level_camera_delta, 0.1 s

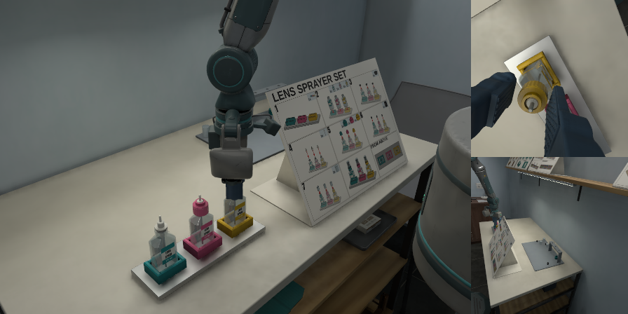R -4 420 631, 0 100 0, -4 0 -100, 37. Base. Camera 532, 0 48 88, 100 1 0

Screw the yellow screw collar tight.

R508499502500442500500 B500500500
